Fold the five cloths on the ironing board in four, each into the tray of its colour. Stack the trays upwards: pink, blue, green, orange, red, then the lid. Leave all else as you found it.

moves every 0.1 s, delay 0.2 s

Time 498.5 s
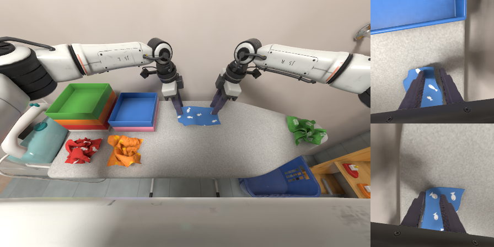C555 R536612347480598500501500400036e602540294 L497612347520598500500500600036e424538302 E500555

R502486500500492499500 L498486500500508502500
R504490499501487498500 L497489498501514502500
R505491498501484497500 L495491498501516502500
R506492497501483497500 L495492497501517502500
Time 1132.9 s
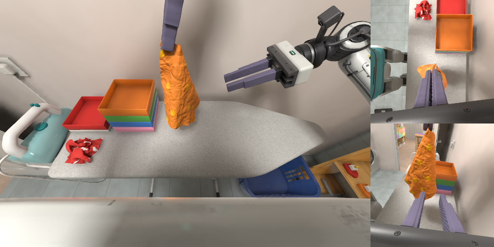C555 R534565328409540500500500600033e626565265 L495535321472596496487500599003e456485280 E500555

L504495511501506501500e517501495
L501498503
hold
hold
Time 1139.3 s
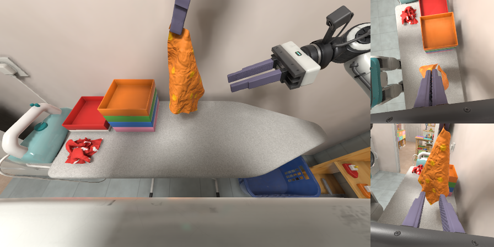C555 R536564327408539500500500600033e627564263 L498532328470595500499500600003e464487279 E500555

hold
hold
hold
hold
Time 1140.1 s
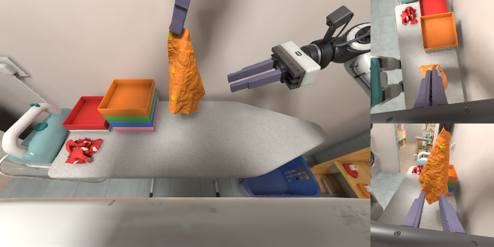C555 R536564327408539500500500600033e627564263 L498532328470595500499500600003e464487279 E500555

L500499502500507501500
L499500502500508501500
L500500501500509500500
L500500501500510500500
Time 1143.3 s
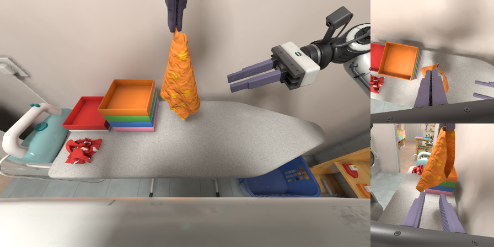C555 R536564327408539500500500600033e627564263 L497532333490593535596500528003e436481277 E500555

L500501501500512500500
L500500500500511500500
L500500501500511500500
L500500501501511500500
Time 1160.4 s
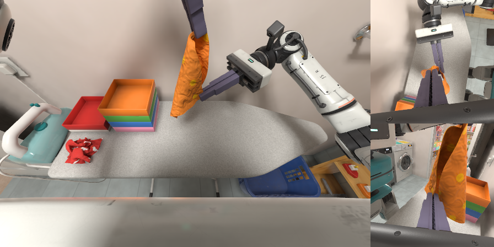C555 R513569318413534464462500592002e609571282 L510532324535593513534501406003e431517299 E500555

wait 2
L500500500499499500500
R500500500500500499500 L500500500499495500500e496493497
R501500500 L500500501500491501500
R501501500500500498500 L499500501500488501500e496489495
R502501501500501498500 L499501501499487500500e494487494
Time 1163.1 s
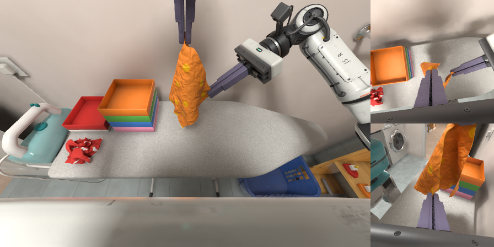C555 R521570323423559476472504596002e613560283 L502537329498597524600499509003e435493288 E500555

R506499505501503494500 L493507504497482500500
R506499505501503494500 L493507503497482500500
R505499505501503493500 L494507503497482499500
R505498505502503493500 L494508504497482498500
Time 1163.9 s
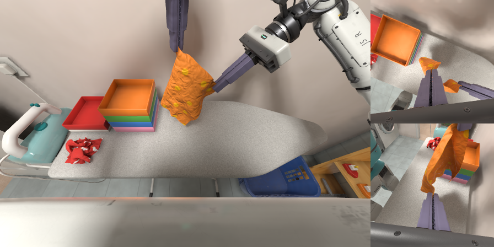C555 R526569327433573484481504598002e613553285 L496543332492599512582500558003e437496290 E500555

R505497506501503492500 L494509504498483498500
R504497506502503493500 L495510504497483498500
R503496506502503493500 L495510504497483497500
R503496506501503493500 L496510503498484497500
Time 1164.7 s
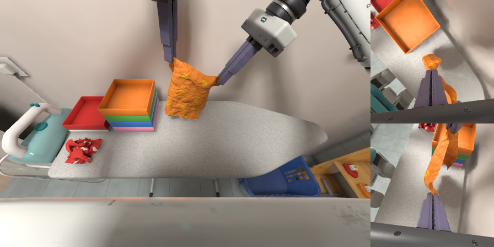C555 R529566333451587493491503600002e608544290 L492552335497600502541499591003e433500292 E500555

R502495505501503493500 L497511504499485497500
R502496505502503493500 L498510503499486496500
R501496505502502493500e493485504 L498510503500487496500
R501495506501502494500e494482503 L498510503499488497500
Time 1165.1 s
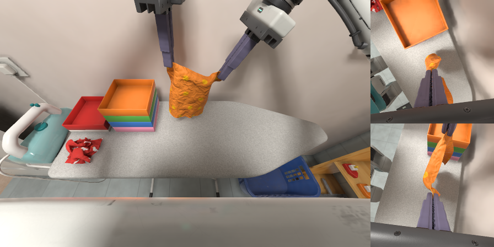C555 R530564335460592497496502600002e605539292 L491557336502600500520499598003e429502293 E500555

R502494506501503495500e494484503 L498510502499488497500
R502495505501503495500e496486501 L499509502499489498500
L499505502500493499500
R500499501501500499500 L500501501
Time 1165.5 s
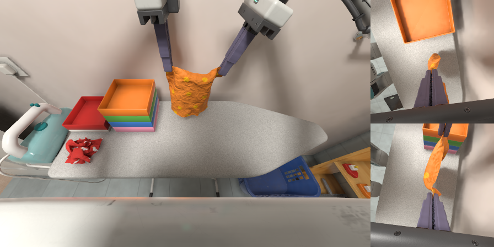C555 R531562337468595499499500600002e602532294 L490561337506600500502500600003e426504293 E500555

hold
hold
hold
hold
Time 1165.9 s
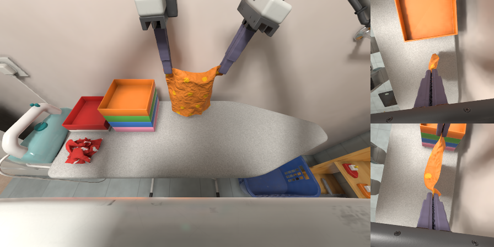C555 R531561338469595500499500600002e602531294 L490561338507600500500500600003e425504293 E500555

hold
hold
hold
hold
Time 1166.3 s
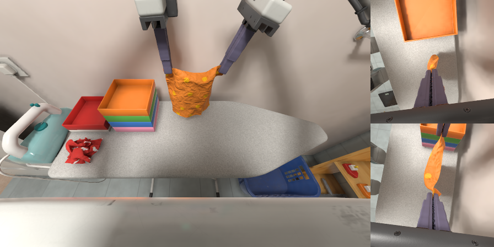C555 R531561338469595500499500600002e602531294 L490561338507600500500500600003e426504293 E500555

hold
hold
hold
hold
hold
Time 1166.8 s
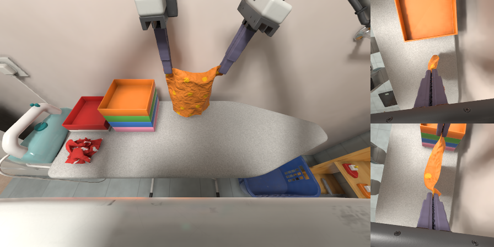C555 R531561338469595500499500600002e602531294 L490561338507600500500500600003e426504293 E500555

hold
hold
R500501500500500499500
R502503500500500495500e496491501 L498502500
R503504501500501492500e494484501 L496504501501500500500
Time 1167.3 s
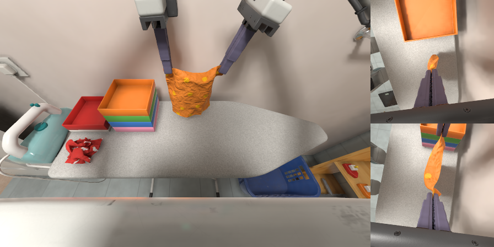C555 R531561338470595500499500600002e602531294 L490561338507600500500500600003e426504293 E500555

R503504501501501491500e494481500 L495505501501500501500
R504504501501500491500e493481500 L496504501501500501500
R503503501501500494500 L498503501
hold
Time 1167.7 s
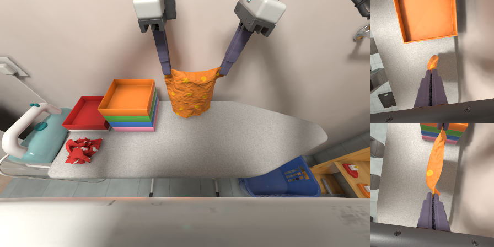C555 R532563338481598501500499600002e600524294 L489563338506600501500499600003e424504293 E500555

hold
hold
hold
hold
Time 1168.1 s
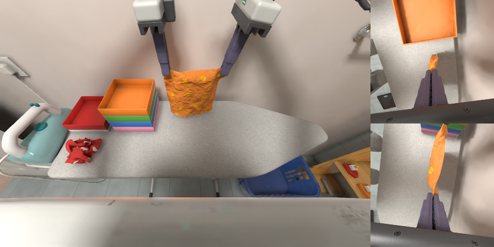C555 R533563338484599502500498600002e599523294 L488563338506600501500499600003e424504293 E500555

hold
hold
hold
hold
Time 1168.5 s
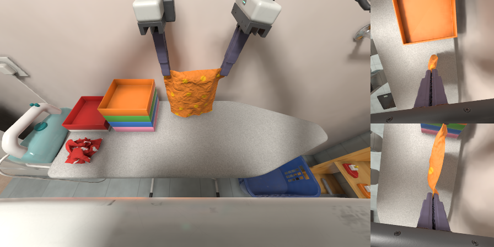C555 R533563338484599501500498600002e599523294 L488563338506600501500499600003e424504293 E500555

hold
hold
hold
R500508499501500500500 L499508500501499500500
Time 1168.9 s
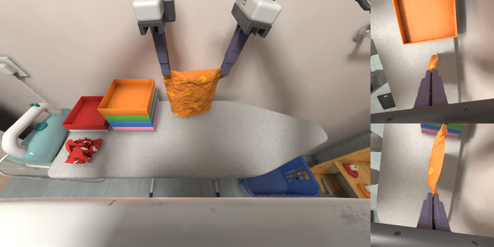C555 R533563338484599501500498600002e599523294 L488563338506600501500499600003e424504293 E500555

R500517499502500501500 L499517499503499500500
R501521498503501501500 L500521498503500500500
R500519495504501501500 L500520495503500501500
R500519490504500501500 L500519490504500500500
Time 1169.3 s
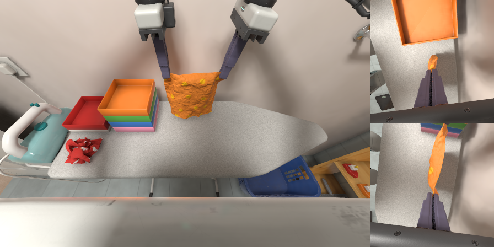C555 R533568338483599504500496600002e602526293 L488568338505600504499496600003e422506293 E500555

R500518486504500500500 L500518486505500500500
R500518483504500500500 L499518483504500500500e489498495
R500518482504500500500 L500518482504500500500
R500519481503500500500 L500519481504499500500
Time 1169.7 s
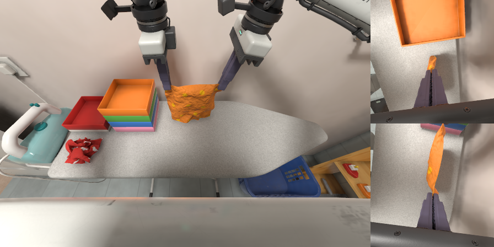C555 R533577332483598511500489599002e608530290 L488577332505599511500489599003e417506292 E500555

R500519480502500500500 L500519481503499500500
R500519480503500500500 L500518480502500500500
R500519480503500500500 L500519480502500500500
R500518479 L500519479
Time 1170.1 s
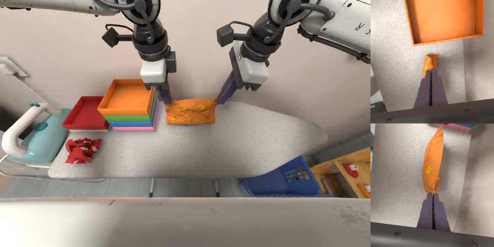C555 R533585325483597515500485599002e613534286 L488585325505599516499484599003e414507290 E500555

R500518478 L500518478
R500518478 L500517478
R500517478 L500517478
R500516478499500500500 L500516478499500500500
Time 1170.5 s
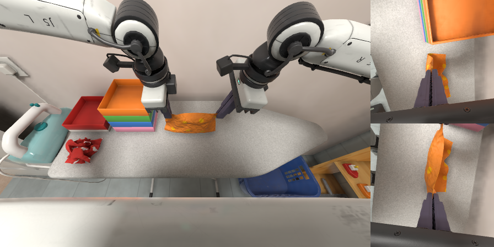C555 R533593315483597517500483599002e617537283 L488593315505598517499483598003e413508291 E500555

R500515478498499500500 L500515478498500500500e502501502
R499512481497499500500e499531499 L500513481497500500500e502501502
R500509485497500500500e494554499 L500510485e501502502
R501509487e490557497 L500508487498500500500e501504502
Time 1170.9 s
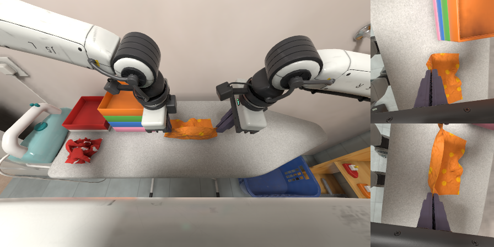C555 R533600306483597515499484599002e618545282 L488600306505599515499485599003e414509292 E500555

R501509486497501500500e488550495 L500509485497500500500e501503502
R500510482496500500500e486546493 L500510481496500500500
R500511480495500500500e486541491 L500510480495500500500
R500510481495501500500e485537490 L500509481495500500500
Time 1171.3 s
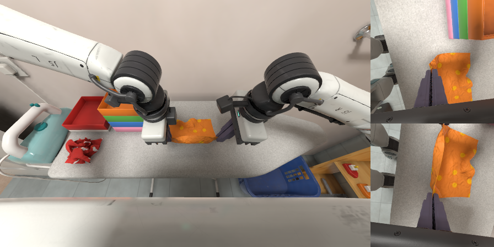C555 R533604298482598510500490600002e613567280 L488604298505599511499489599003e415511293 E500555

R500506487e489524493 L500506487496500500500
R500503494499500499500
L500500499
hold
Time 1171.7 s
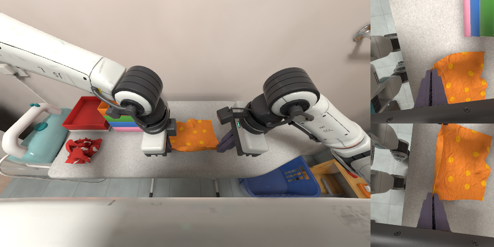C555 R533607292483598505500495600002e609578277 L488607292505600505499495600003e415512293 E500555

hold
hold
R500499497498500500500e497503500 L500500497498500500500
R501499493496500500500e496507498 L499500494496500500500
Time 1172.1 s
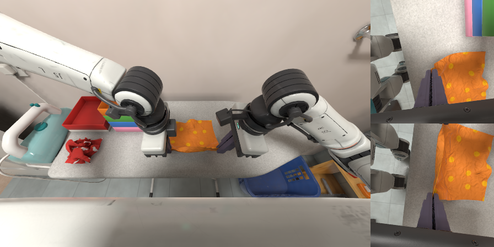C555 R533607292483598505500495600002e609578277 L488607292505600505499495600003e415512293 E500555

R501500491495500500500e495509497 L499500492496500500500
R500500492496499500500e494510498 L500499492496500499500
R500500496497500500500e496507499 L500499495
L500500498499500500500
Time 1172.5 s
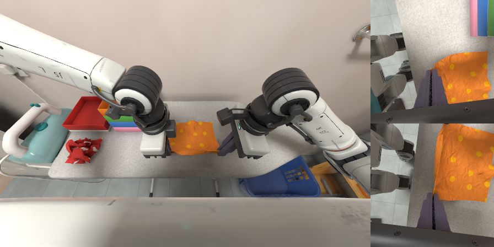C555 R533607289483598499499501600002e607581276 L488607289506600499499501600003e414513293 E500555

R500500500500500500500
L500500500
R500499501 L499499501
R500494507500500502500e505491503 L499495506
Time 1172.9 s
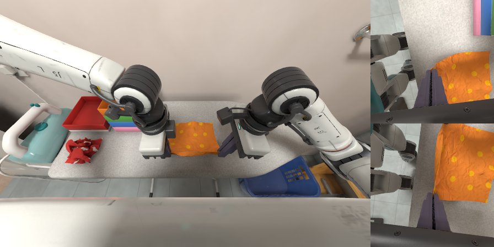C555 R533607289483598498499502600002e606582276 L488607289505600499500501600003e414514293 E500555

R500489515500500503500e510483505 L499490513499500500500
R499489520499500503500e508480508 L498489519498500501500
R498491523497500502500e504479511 L498491523497500501500
R498495525495500500500e502478513 L498494524495500500500
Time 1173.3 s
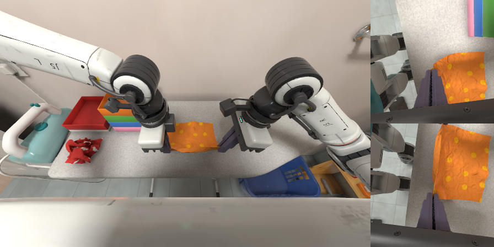C555 R533603296479598497499503600002e609576278 L487603295505600497500503600003e412513293 E500555

R498498527494500500500e500476513 L498497525494500500500
R498500528494500500500e499476513 L498499526494500500500
R499501528493501500500e497477513 L499501526493500500500
R499506527493501500500e495480512 L499506526493500500500
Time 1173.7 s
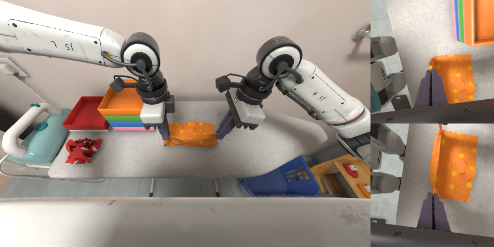C555 R532602307480597487499513599002e609566284 L486602306505599487500513599003e413516294 E500555

R499511526493500500500e491488511 L499511526493500500500
R500515524492500500500 L500515524492500500500
R500517521492500500500 L500517521492500500500
R500519517492500500500e485500509 L500519518492500500500
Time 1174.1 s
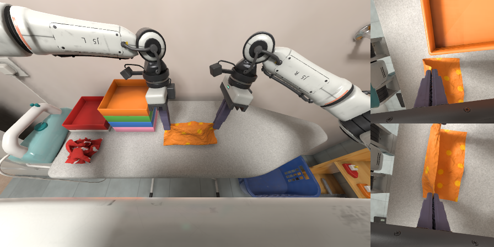C555 R532606317479595477499524597002e604561290 L486606316505597476500524597003e418523298 E500555

R500519515492500500500e486496509 L500520515492500500500
R500518513494500500500e486499508 L500520512493500501500
R500517509495500500500e488503505 L500518509495499501500
R500511505 L499510505
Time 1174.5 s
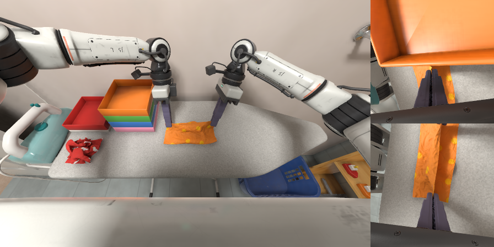C555 R532615324479591465499535594002e597561293 L486614322505593464500536593003e426533302 E500555

L499503502500500500500
hold
hold
hold
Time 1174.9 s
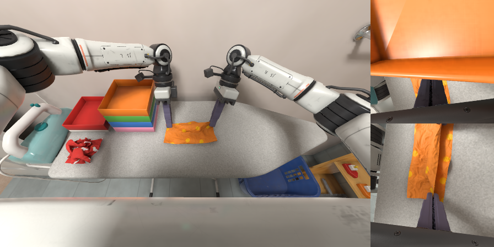C555 R532617325479591464499537593002e595561294 L486617324505593463499538593003e427535302 E500555

hold
R500500501500501500512 L501500503500500500511
R500500503500501500527 L501500506500500499527
R500500505 L501499507
R500499505500500500540 L500499507500500500539
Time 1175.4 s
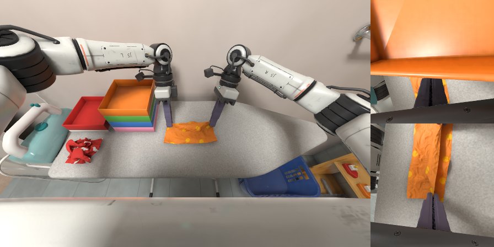C555 R532617326479591464500537593008e595561294 L486617326506593463500537593005e428535302 E500555

R500497505501500500500 L500497507501500500500
R500495506502500500510 L500495507502500500514
R500493506503500500500 L500493506503500500500
R500492504503500500500 L500492504504500500500
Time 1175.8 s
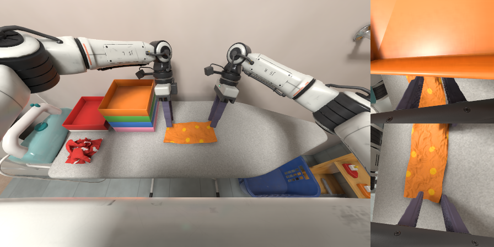C555 R532616328479591465500536593050e594560295 L486616328506593464500536593051e429535303 E500555

R500492502504500499500 L500492503505500500500
R500492501505500499500 L500492501505500500500
R500492501505500500500 L500492500504500500500
R500492500504500501500 L500492500504500500500
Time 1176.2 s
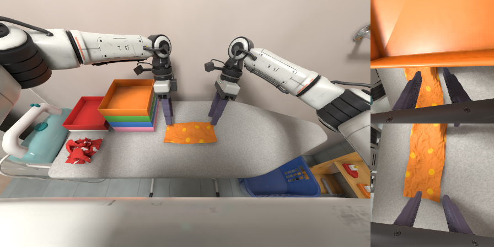C555 R532612330480594472500529596050e596558295 L486612329506596471500529596051e427531302 E500555

R500492499504500500500 L500492499504500500500
R500492499504500500500 L500492499504500500500
R500493499504500500500 L500493498504500500500
R500494498503500500500 L500494498503500500500
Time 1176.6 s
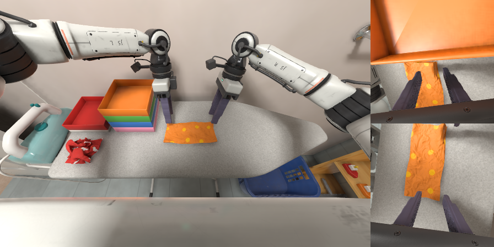C555 R532609329479595478500523597050e599557294 L486609329505597477500523597051e424528301 E500555

R500496498 L500496498
hold
hold
L500500500
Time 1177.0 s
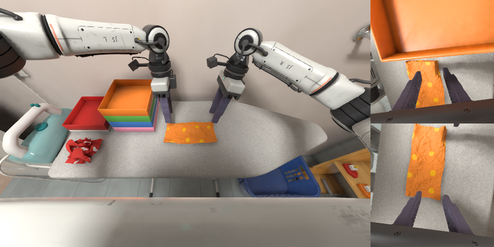C555 R532608329479596480500521598050e600556293 L486607329506598479500521598051e423526300 E500555

R500500499501500500490 L502500499501500499490
R500502492504500502500 L509502494504500496500
R501503485507501504478 L516504488508499493478
R502504481510501505500 L522505484510499491500
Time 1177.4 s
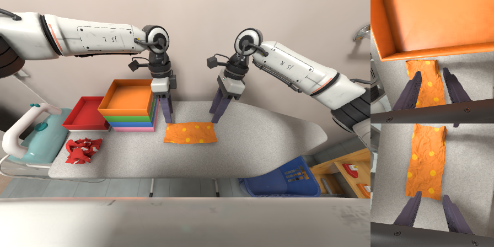C555 R532608326478596483500517599047e602557291 L489608327509598483500517599051e421526299 E500555

R501504480511500506481 L526505482510499489466
R500504479509500506500 L528505481509499489500e491498496
R500505479507500506492 L529505480507499489493e496499498
R500505480504500506500 L531504479504500490500e501503501
